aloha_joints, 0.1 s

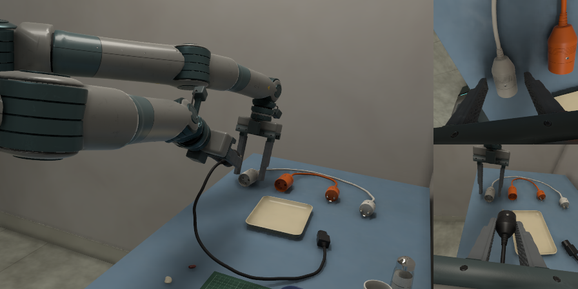R joints 89 -16 -103 75 -117 22 33, 546 458 971, 16 84 -53, 98 -19 0, 36. L joints 87 34 113 41 77 89 5, 526 744 834, -5 -25 -97, 98 -20 0, 70. Torso joints 685. Camera 857 -525 1330, -31 90 -30, 93 35 7
[1.524, 0.588, 1.968, 0.720, 1.343, 1.554, 0.089, 0.55, 1.548, -0.280, -1.802, 1.310, -2.033, 0.380, 0.581, 0.28, 0.685]

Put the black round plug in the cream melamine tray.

[1.648, 0.501, 1.893, 0.888, 1.298, 1.590, 0.026, 0.55, 1.548, -0.279, -1.801, 1.312, -2.035, 0.381, 0.583, 0.20, 0.685]
